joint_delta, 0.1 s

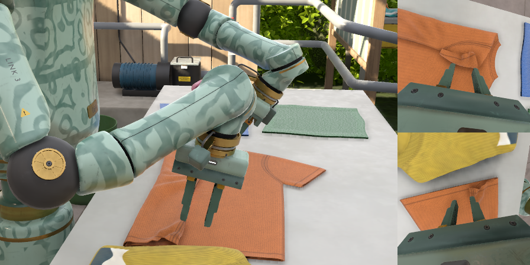R joints 30 26 -38 104 159 156 69, 370 -184 857, -23 0 -97, -97 0 23, 29. L joints 64 24 -78 71 134 -129 93, 408 158 866, -55 0 -83, 2 100 -1, 40. Torso joints 374. Base. Camera 448 -958 1269, -9 94 -33, 100 10 0

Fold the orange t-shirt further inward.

R518502506530479495508506 L504535527594444525531500 B500500500
